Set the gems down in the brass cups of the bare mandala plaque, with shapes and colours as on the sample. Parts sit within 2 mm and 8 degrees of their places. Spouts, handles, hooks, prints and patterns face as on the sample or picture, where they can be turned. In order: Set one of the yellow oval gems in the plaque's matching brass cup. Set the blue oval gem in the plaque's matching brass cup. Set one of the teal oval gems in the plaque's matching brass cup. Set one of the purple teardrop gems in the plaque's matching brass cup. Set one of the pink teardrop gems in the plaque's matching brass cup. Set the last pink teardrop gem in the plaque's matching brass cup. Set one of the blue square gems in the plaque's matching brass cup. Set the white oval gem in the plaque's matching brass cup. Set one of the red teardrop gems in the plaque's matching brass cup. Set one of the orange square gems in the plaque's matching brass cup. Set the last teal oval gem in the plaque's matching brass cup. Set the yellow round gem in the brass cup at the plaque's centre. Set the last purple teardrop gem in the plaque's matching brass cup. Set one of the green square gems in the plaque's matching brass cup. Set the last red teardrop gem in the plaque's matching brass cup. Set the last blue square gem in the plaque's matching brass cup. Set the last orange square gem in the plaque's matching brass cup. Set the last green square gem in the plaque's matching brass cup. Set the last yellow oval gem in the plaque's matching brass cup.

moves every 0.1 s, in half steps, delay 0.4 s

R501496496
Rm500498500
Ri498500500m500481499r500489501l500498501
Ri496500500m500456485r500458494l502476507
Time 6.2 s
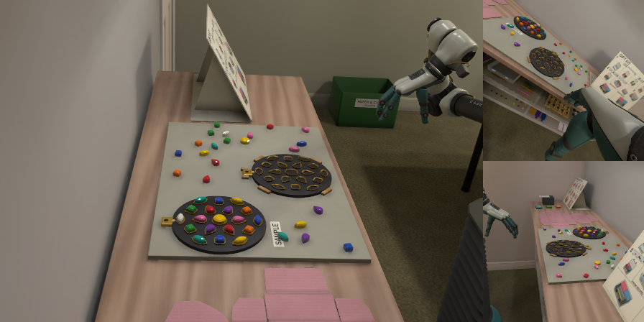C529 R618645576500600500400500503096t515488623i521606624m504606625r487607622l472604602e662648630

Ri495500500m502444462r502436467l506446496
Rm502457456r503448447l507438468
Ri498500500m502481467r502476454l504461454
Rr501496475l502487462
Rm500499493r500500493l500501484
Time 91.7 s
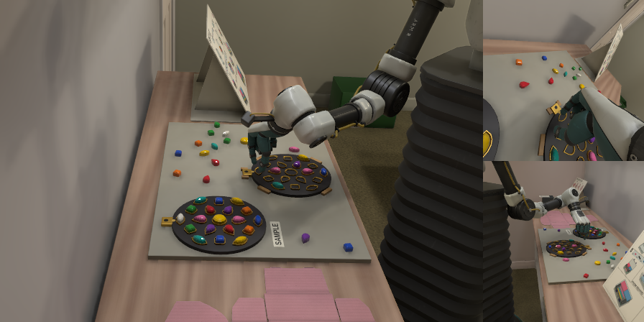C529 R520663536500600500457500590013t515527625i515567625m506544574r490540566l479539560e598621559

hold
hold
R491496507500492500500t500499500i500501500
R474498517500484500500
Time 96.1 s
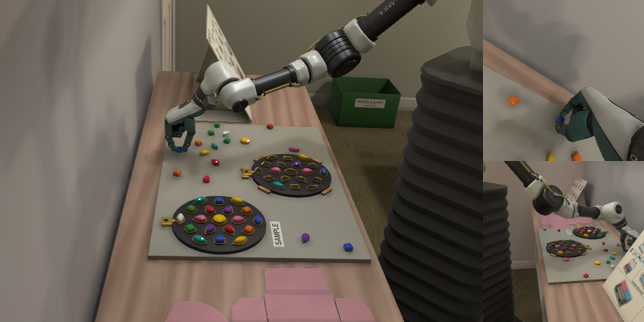C529 R470669566500600500400500508004t515534625i515561626m507544570r490540562l479539556e571606586

R650498496500492498500
R652498498500492498500
R650498498500492498500
R652498496500492498500
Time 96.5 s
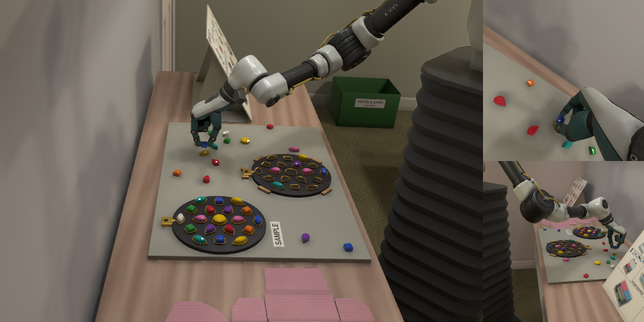C529 R489665566499600500400499505004t515534625i515561626m507544568r490541561l479540555e581608605

R638500496500494498500
R618504496498494500500
R585508495
R553514497500498498500
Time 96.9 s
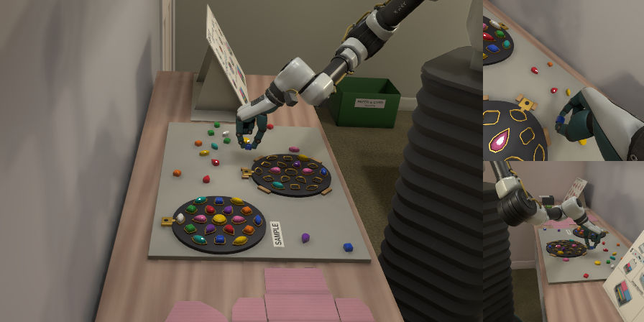C529 R519665565499600500400499500004t515534625i515561626m507544568r490541561l479540555e597605622

R525514495
R510512497
R503504496500498500500t502508498
R500500498
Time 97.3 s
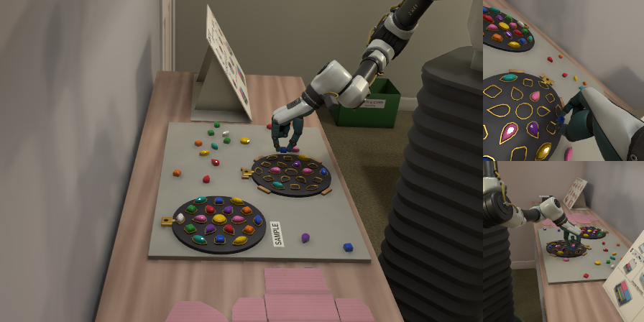C529 R540666565499600499400499496004t515534625i515561626m507544568r490541561l479540555e615605628

hold
hold
hold
hold
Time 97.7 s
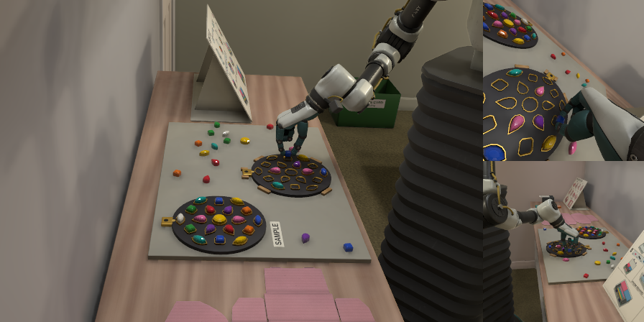C529 R542668565500600500400500496004t515534625i515561626m507544568r490541561l479540555e619607626

hold
R499500494
hold
hold
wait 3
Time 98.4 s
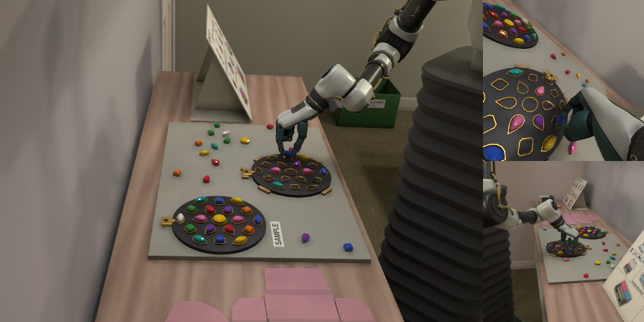C529 R542668565500600500400500495004t516534625i515561626m507544568r490541561l479540555e619607626

hold
R501500496500498500500
R503504494500494500500
R503508494
R503510496
R500508498
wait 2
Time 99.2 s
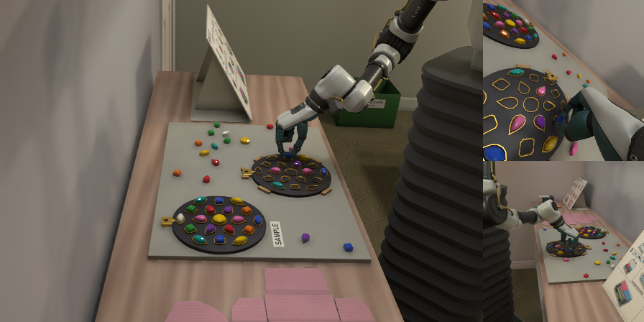C529 R542669564500600499400500494004t516534625i515561626m507544568r490541561l479540555e620608626

R501500496
hold
hold
hold
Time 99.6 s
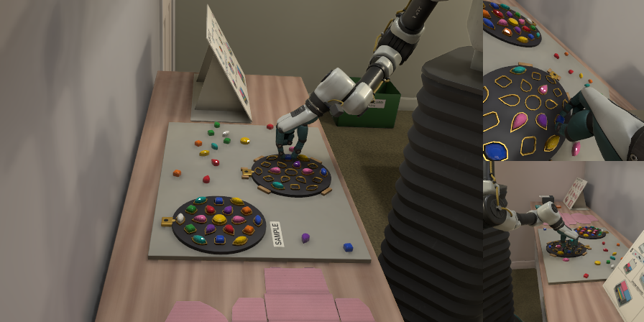C529 R542671564500600499400500493004t516534625i515561626m507544568r490541561l479540555e621608625

Rt500504499i501496499
Rt499500500i500499500
Rt500498500i500502500
Rt500496500i499504500
Rt500493499i499507499m500500502r500500501l500500501
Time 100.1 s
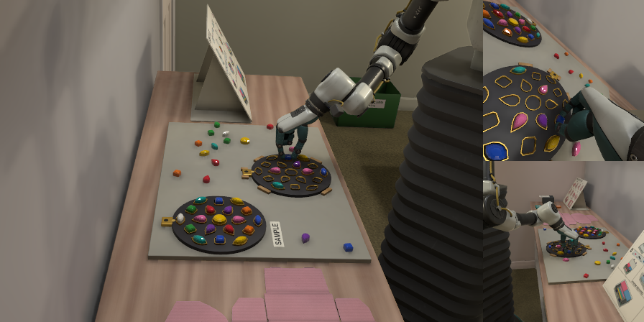C529 R542671564500600499400500493004t516534625i515561626m507544568r490541561l479540555e621608625

Rm500499503r500500502l500499502
Rt500497499i500505499m500499504r500499504l501499503
Ri500501500m500499503
R500492498t500501500i500498500m500500502l500500502
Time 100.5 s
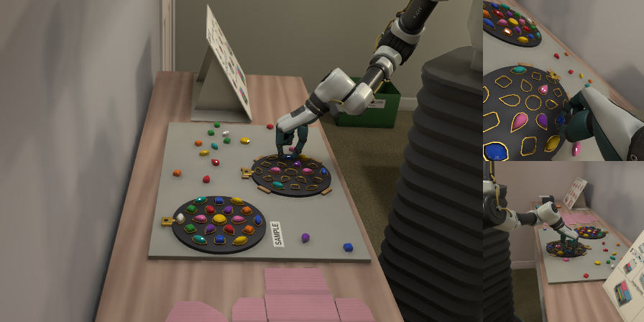C529 R542671564500600499400500493007t515532625i515563626m507544568r490541561l479540555e621608625

R500484498m500500502r500500502l500500502
R491476505500506500500i500498500
R475470519502514500500
R452472540502528500500
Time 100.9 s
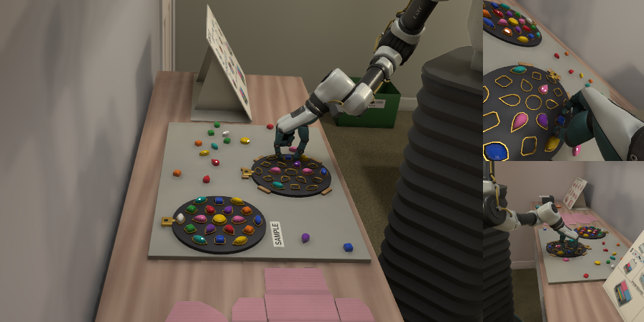C529 R543671564500600499400500493014t515527624i515569625m507543572r491540564l479539558e621609625

R427482561500542500500
R411492577500552500500
R404494582502556500500
R406494582502556500500
